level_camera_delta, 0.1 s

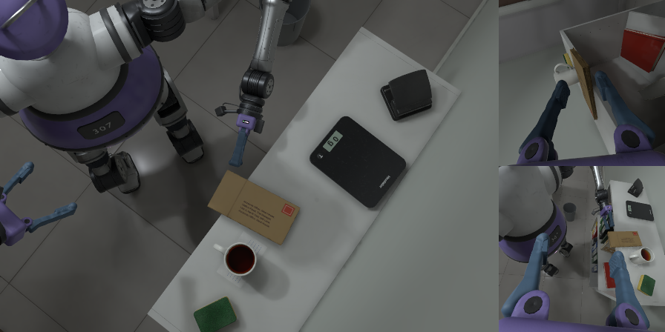R -388 873 128, 48 62 62, 74 9 -67, 100. L -37 1204 257, -27 28 -92, 8 96 27, 45. Camera 1232, 0 98 20, 100 0 0

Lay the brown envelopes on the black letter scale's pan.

R500500500 L494515485499503500500
